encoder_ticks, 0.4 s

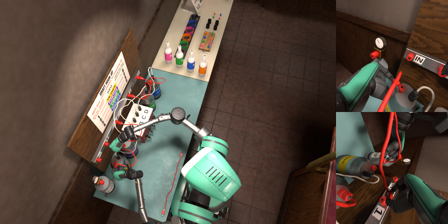R joints 102 28 -90 73 91 -47 -61, 677 -44 378, 69 -13 -71, 1 98 -17, 6, tips 17 31 124, 16 60 125, 7 45 63, -10 43 56, -22 42 51. L joints 63 34 -64 104 15 -79 127, 620 74 290, 55 -47 -69, -65 -76 0, 5, tips 18 -33 124, 16 -61 125, 6 -45 62, -10 -43 55, -22 -42 51. Torso joints 295. Base. Camera 109 279 1857, 17 -41 -89, -95 -32 -4
3210,2365,1019,2879,3086,1510,1350,6,17,31,124,16,60,125,7,45,63,-10,43,56,-22,42,51,2769,2435,1320,3230,2222,1151,3491,5,18,-33,124,16,-61,125,6,-45,62,-10,-43,55,-22,-42,51,295,0,0,2048

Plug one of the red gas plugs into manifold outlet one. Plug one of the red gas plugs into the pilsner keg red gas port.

3210,2365,1019,2880,3086,1510,1351,0,21,66,107,23,24,106,7,45,63,-11,42,56,-22,42,50,2770,2434,1320,3230,2222,1150,3491,0,22,-67,107,23,-25,107,6,-45,62,-10,-44,55,-21,-42,51,295,0,0,2048
